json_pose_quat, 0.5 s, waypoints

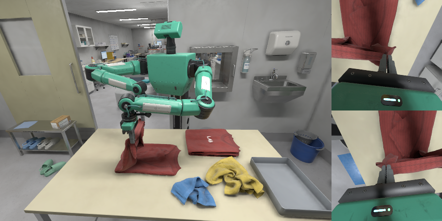R 444 -32 223, 0 -1 -100, 92 38 -1, 3. L 663 55 222, 0 0 -100, 93 38 0, 4. Base. Camera 1149 507 679, -80 -42 -42, -45 89 -4
{"right": {"position": [0.444, -0.032, 0.223], "rotation": [0.000, 0.555, 0.832, -0.004], "gripper": 0.003}, "left": {"position": [0.663, 0.055, 0.222], "rotation": [0.003, 0.558, 0.830, 0.000], "gripper": 0.004}, "base": [0.000, 0.000, 0.000]}

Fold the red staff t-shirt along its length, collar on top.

{"right": {"position": [0.423, 0.019, 0.166], "rotation": [-0.001, 0.552, 0.834, 0.002], "gripper": 0.000}, "left": {"position": [0.642, 0.105, 0.166], "rotation": [0.002, 0.562, 0.827, 0.003], "gripper": 0.000}}
